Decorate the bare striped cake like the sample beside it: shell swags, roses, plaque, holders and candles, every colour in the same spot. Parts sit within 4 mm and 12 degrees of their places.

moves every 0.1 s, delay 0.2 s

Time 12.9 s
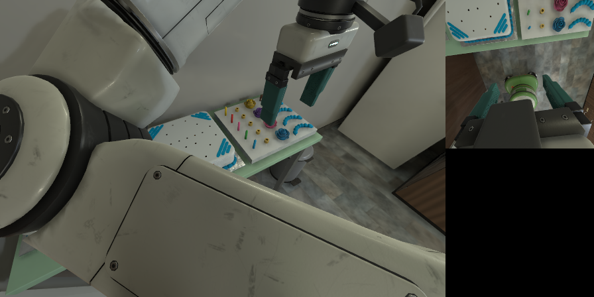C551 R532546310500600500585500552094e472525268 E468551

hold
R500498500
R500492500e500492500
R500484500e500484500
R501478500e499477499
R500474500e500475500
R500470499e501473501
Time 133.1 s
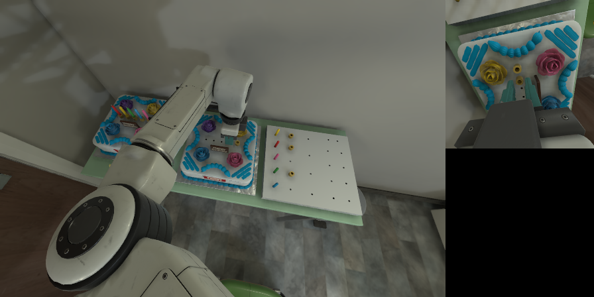C564 R504625321500600500481500402024e465555249 E510564

R538494482e503501504
R545499479e506505506
R548503477e509508508
R549506476e511511510
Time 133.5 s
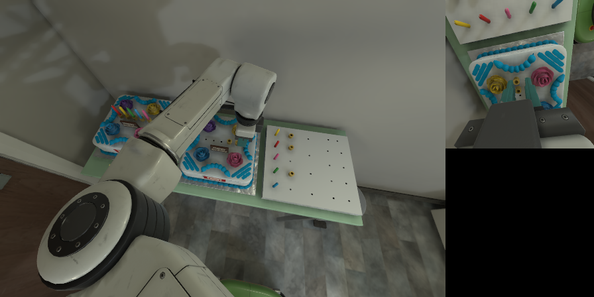C564 R517622314500600500481500402024e466554251 E510564

R548508477e514512512
R547510477e516513513
R547512478e519514514
R547515478e521517514
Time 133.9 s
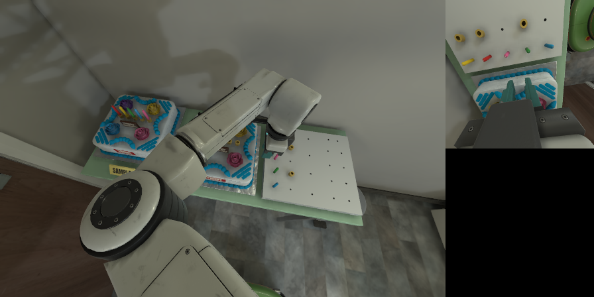C564 R543622308500600500483500401024e478556258 E510564

R544517479e522518513
R538518481e521517511
R528518487
R516518493
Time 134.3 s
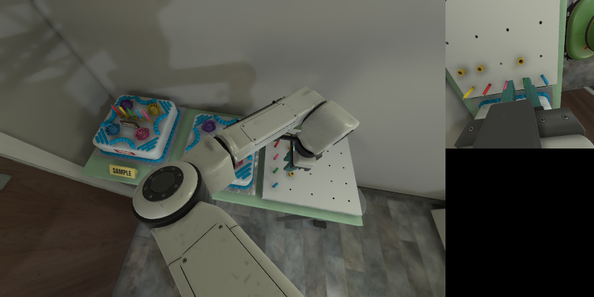C564 R555632296500600500481500402024e481566261 E510564

R506513497
R502507499
R500502500
hold
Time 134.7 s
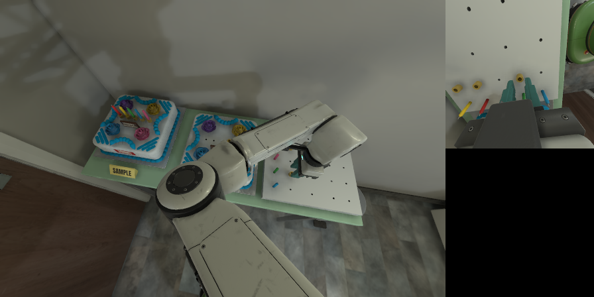C564 R560638294500600500481500402024e484570262 E510564

hold
hold
R500505500
R500511500
R500517499
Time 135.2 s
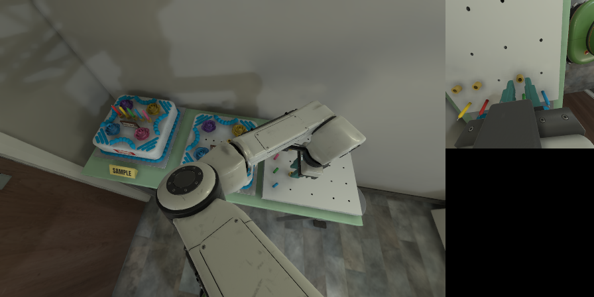C564 R559639294500600500481500402024e484570261 E510564

R500518499
R500513500
R500506500
R500501500
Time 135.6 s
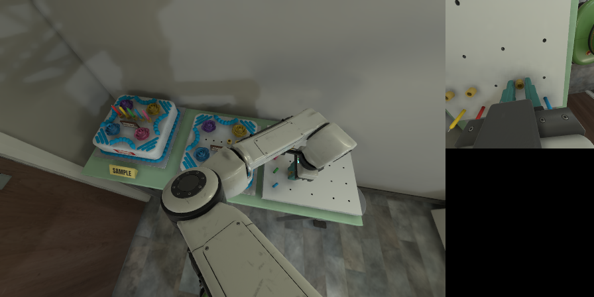C564 R559645294500600500481500402024e485573260 E510564

hold
hold
R500500500500500500497
R500500500500500500496
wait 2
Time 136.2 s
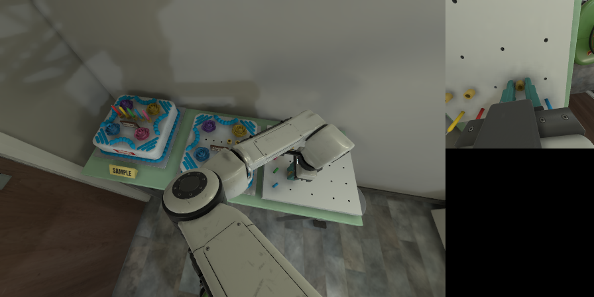C564 R559646294500600500481500402024e485574260 E510564

R500499500500500500497
hold
hold
hold
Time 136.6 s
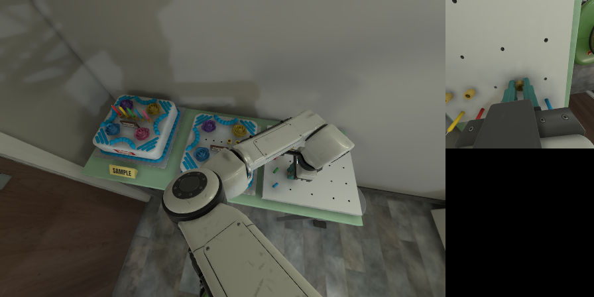C564 R559646294500600500481500402018e485573260 E510564

R500497500
R500492499
R500486500
R500479500
R495471502
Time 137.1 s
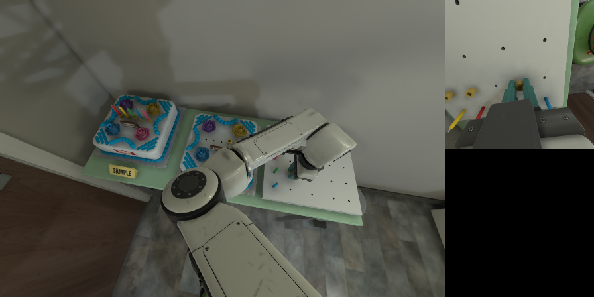C564 R559643294500600500481500402018e485572260 E510564

R486464506
R475462511
R465466516e475474492
R457473519e474475488
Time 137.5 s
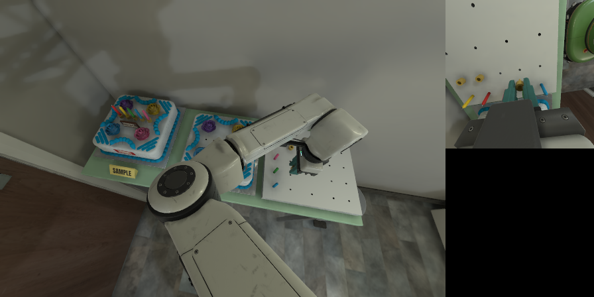C564 R554629296500600500481500402018e480565261 E510564

R452479521500500500500
R451484522
R450489522
R450493522
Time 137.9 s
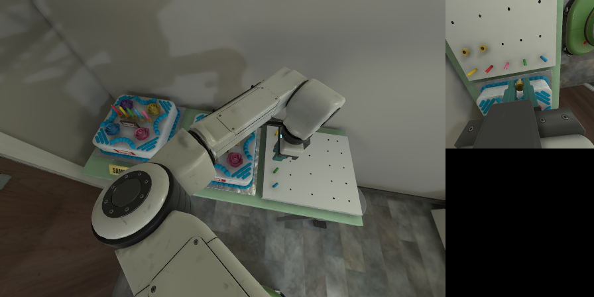C564 R541616308500600500483500401018e476553257 E510564

R449495523e486487487
R449498523
R449501522
R452505520
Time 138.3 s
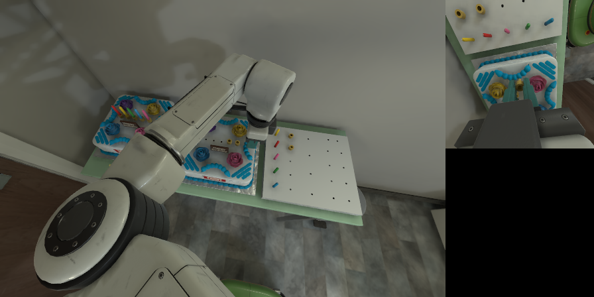C564 R514617315500600500481500402018e464552249 E510564

R459508518
R470511513
R483513508
R493511503
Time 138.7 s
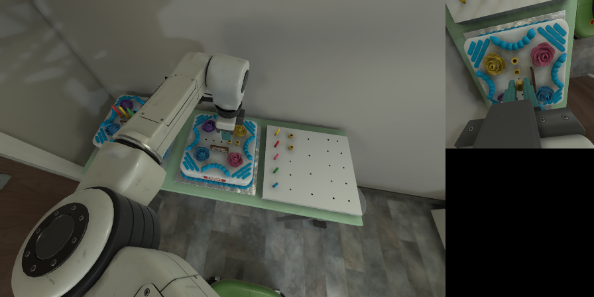C564 R497621322500600500481500402018e463553248 E510564

R498506501
R500502500
R500500500
hold
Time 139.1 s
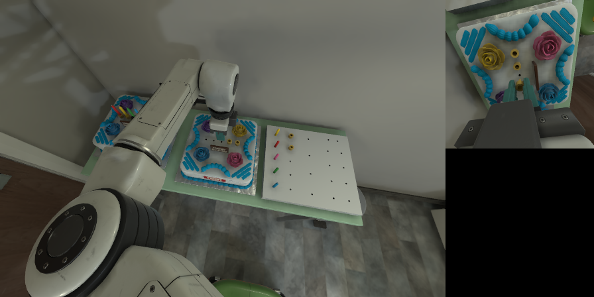C564 R495624323500600500481500402018e463554248 E510564

hold
R500505500
R500510500
R501513499e502504501
R500513500
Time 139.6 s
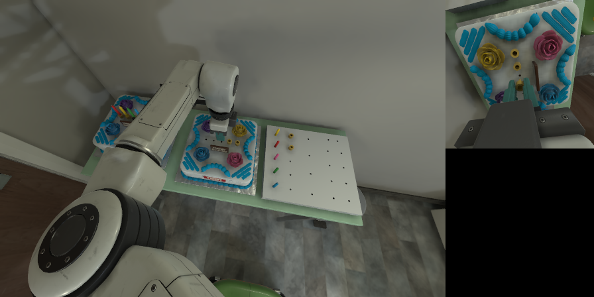C564 R495626323500600500481500402018e464555248 E510564

R500513500
R500512500
R501511500
R500509500
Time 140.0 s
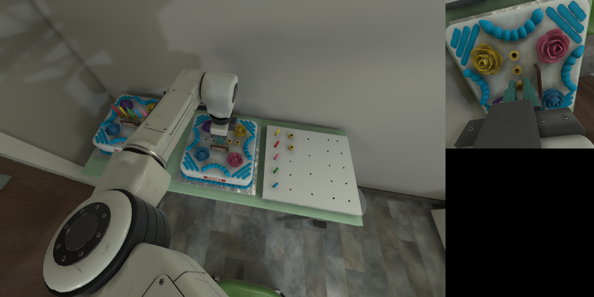C564 R495631323500600500481500402018e465557248 E510564

R500505500
hold
hold
R500500499500500500506
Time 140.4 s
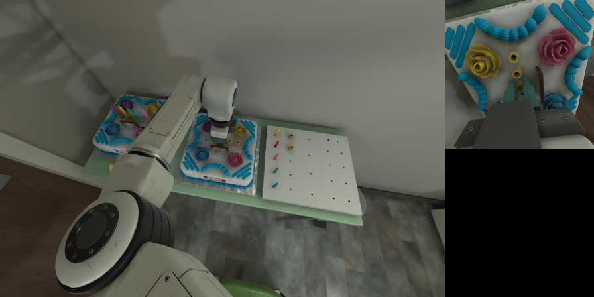C564 R495634323500600500481500402018e465559248 E510564

hold
hold
R500500500
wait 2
R500498500
R500496500
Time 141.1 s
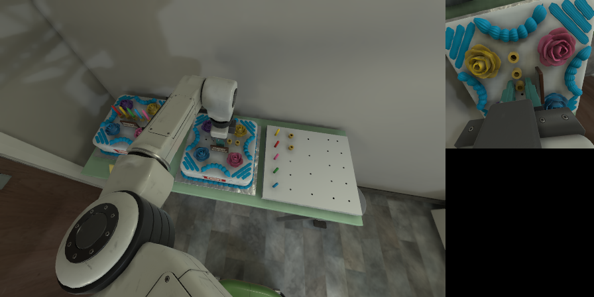C564 R495634323500600500481500402024e465559248 E510564

R500490500
R500481500
R503475500
R509476499
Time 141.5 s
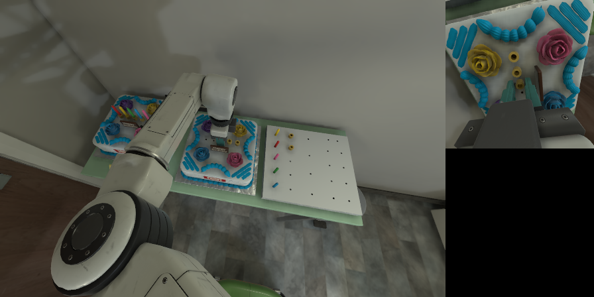C564 R495630323500600500481500402024e464557248 E510564

R521482499e501490507
R536488499e506493513
R548494499e512499518
R554499499e517504521
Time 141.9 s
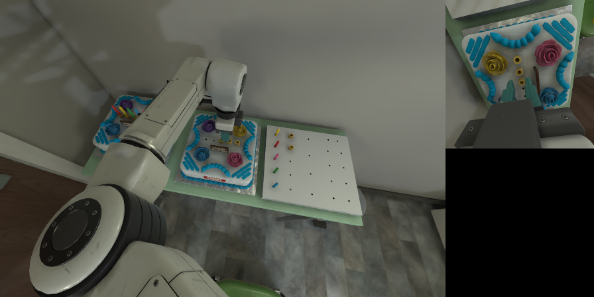C564 R503622323500600500481500402024e465553250 E510564

R556502499e520506522
R557505498e523506524
R556507498
R555509499
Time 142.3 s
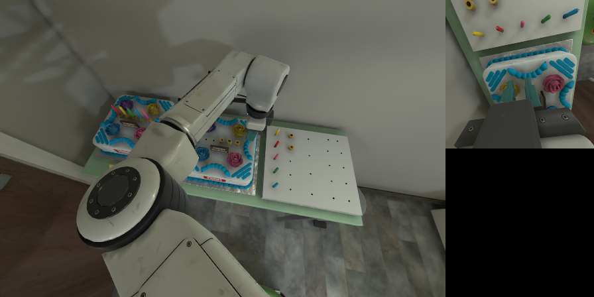C564 R526623322500600500481500402024e473555260 E510564

R555512499
R555514498
R552516498e533510520
R546520499e532510517
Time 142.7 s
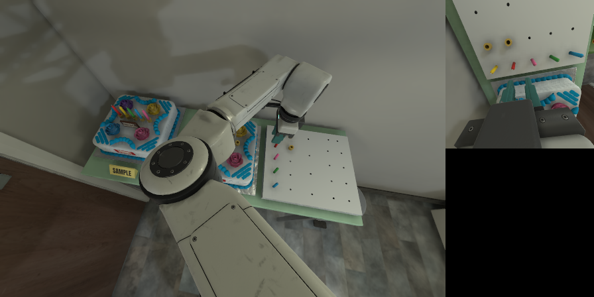C564 R549628321500600500481500402024e486560269 E510564

R534521499
R520520499
R508515500
hold
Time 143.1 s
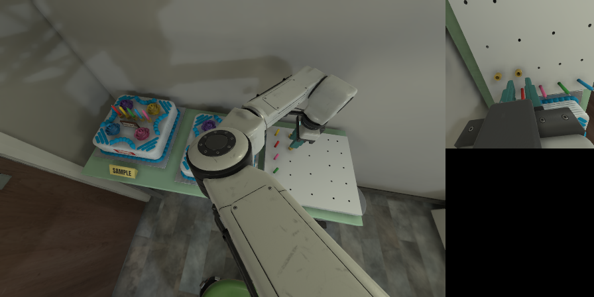C564 R564636321500600500481500402024e497564274 E510564

R500502500
hold
hold
hold
R500505500
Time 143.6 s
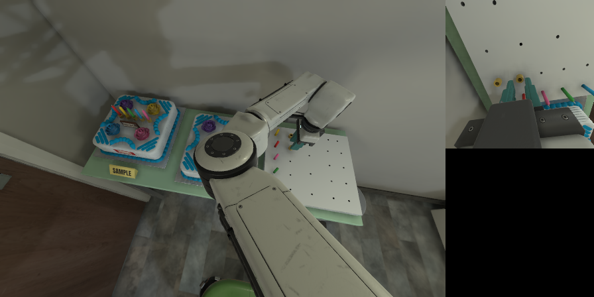C564 R564638321500600500481500402024e498565274 E510564

R500511500
R500517500
R500518500
R500513499
R500506500
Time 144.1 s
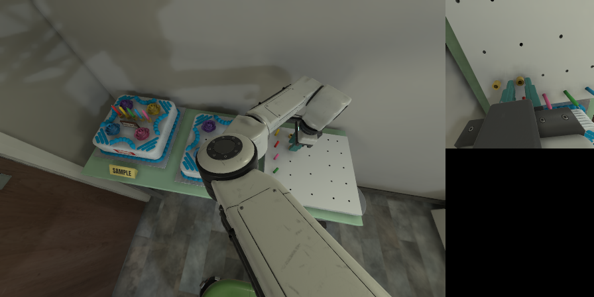C564 R564643321500600500481500402024e499568273 E510564

hold
R500500500
hold
hold
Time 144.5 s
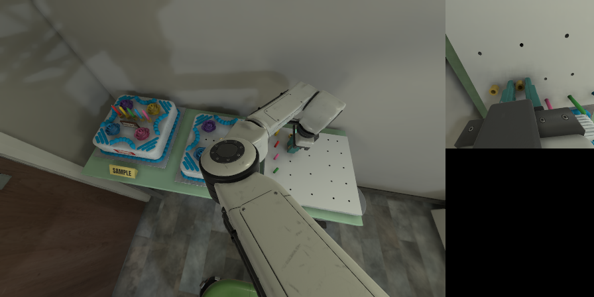C564 R564646321500600500481500402024e500569273 E510564

R500499500500500500497
hold
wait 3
R500500500500500500497
hold
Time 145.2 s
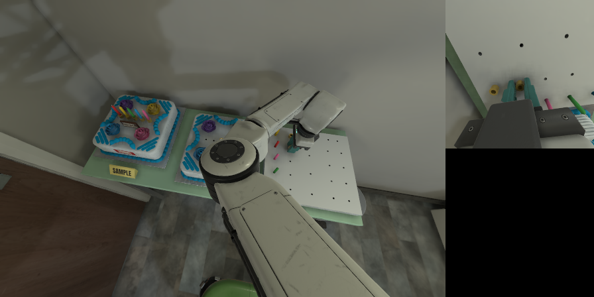C564 R564646321500600500481500402021e499569273 E510564

R500500500500500500497
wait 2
R500499499
R500495499
R500490500
R500483500
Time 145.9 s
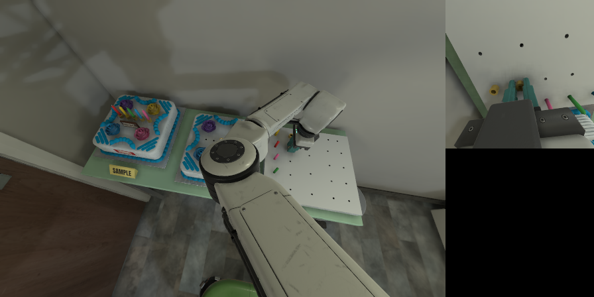C564 R564646321500600500481500402018e499569273 E510564

R498477500e494487504
R491468500e487482502
R482463500e481480499
R471463501
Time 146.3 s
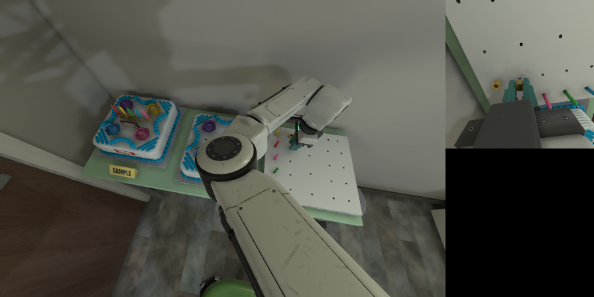C564 R564638321500600500481500402018e496564274 E510564

R461467502
R454473502
R451479501
R449483501e470486479
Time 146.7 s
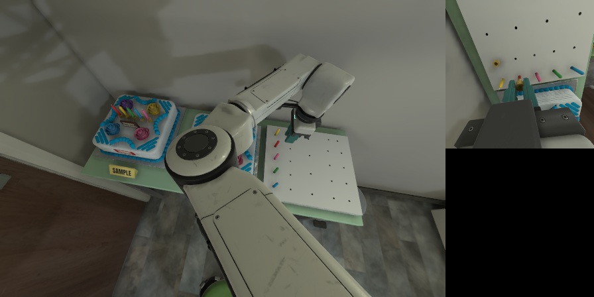C564 R556620325500600500483500401018e491553272 E510564

R447486502e472486479
R446490502
R446493502
R447495502
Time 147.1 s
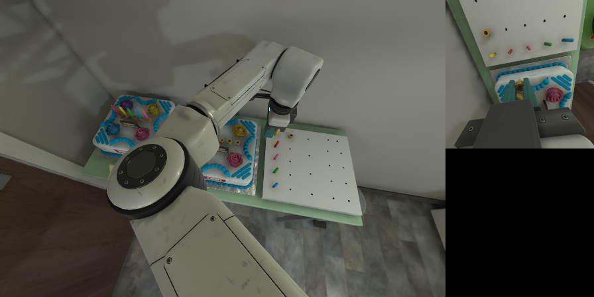C564 R529617322500600500481500402018e472552260 E510564

R446498502e482494479
R446502502e484495480
R447505502e487498482
R455511501e491502486
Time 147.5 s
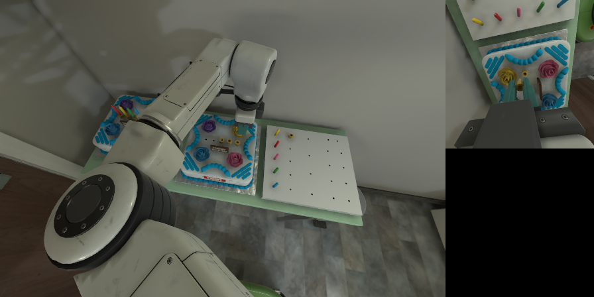C564 R507615324500600500481500402018e465550251 E510564

R464516501
R478518501
R490516500
R498510500
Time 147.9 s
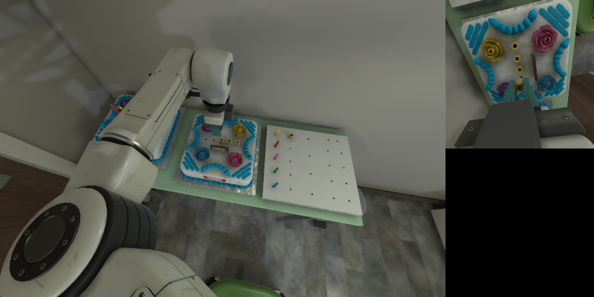C564 R494617327500600500483500401018e469548249 E510564

hold
hold
hold
hold
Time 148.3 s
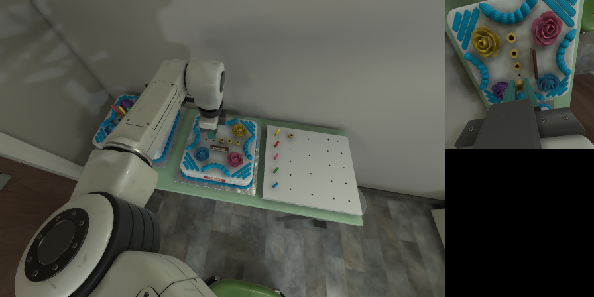C564 R493620327500600500483500401018e469550249 E510564

R500505500
R500510500
R501513500
R500513500
R500513500
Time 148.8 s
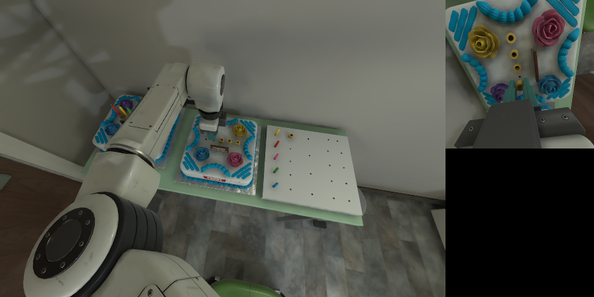C564 R493624327500600500483500401018e470552249 E510564

R500512500
R500510500
R500509499
hold
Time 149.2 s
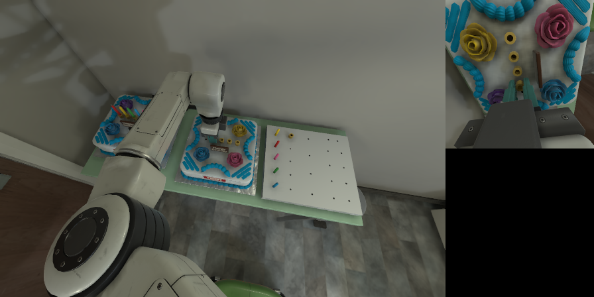C564 R493629327500600500483500401018e471554249 E510564

R500502500
hold
hold
hold
R500500500500500500507
